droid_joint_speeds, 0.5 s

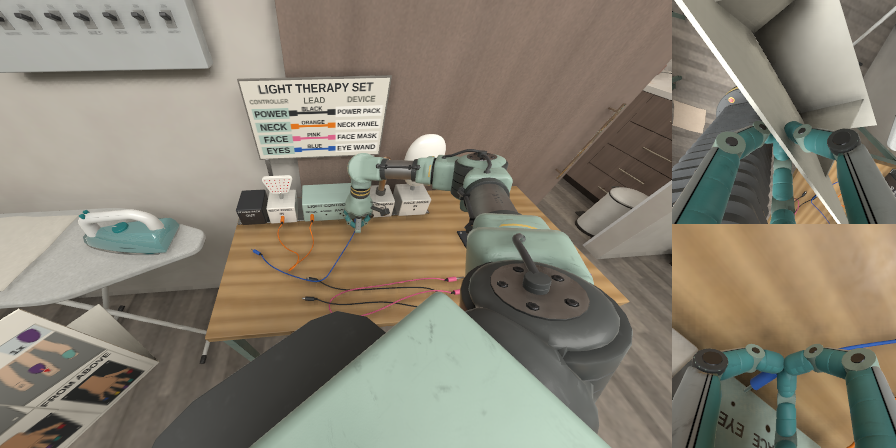R joints 66 60 -83 88 110 -94 -25, 471 -405 883, -6 3 -100, 15 99 2, 2, tips 0 -8 133, 8 4 130, -7 7 133. L joints 108 81 -84 120 -130 139 8, 346 425 1166, 4 1 -100, 94 34 4, 0, tips 0 9 145, 5 -4 145, -5 -5 145. Torso joints 448. Base. Head -35 48. Camera 90 -45 1482, 54 -38 -75, -57 -82 0

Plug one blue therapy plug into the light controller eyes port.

[0.00, -0.01, 0.00, -0.03, 0.00, 0.00, -0.02, 1.00, 0.000, -0.002, 0.002, 0.002, 0.001, 0.003, -0.004, 0.002, 0.002, 0.00, 0.00, 0.00, 0.00, 0.00, 0.00, 0.00, 0.79, 0.000, 0.000, 0.000, 0.000, 0.000, 0.000, 0.000, 0.000, 0.000, 0.000, 0.000, 0.000, 0.000, 0.00, 0.00]
